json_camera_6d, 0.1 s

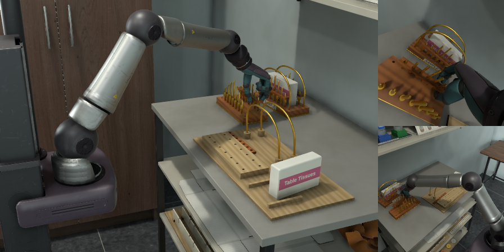R 231 -97 1704, 3 94 34, 92 -16 35, 29, tips 15 25 125, 23 68 126, 7 69 126, -10 40 63, -21 40 57. Base. Camera 668, 0 -91 -41
{"arm": {"position": [0.231, -0.097, 1.704], "rotation": [-0.384, -0.307, 0.871, 0.923, -0.156, 0.352], "gripper": 0.029, "thumb": [0.015, 0.025, 0.125], "index": [0.023, 0.068, 0.126], "middle": [0.007, 0.069, 0.126], "ring": [-0.010, 0.040, 0.063], "little": [-0.021, 0.040, 0.057]}, "base": [0.000, 0.000, 0.000]}

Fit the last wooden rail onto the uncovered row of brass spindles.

{"arm": {"position": [0.231, -0.103, 1.702], "rotation": [-0.384, -0.308, 0.871, 0.923, -0.156, 0.352], "gripper": 0.029, "thumb": [0.015, 0.025, 0.125], "index": [0.023, 0.069, 0.126], "middle": [0.007, 0.068, 0.126], "ring": [-0.010, 0.040, 0.065], "little": [-0.021, 0.040, 0.059]}, "base": [0.000, 0.000, 0.000]}
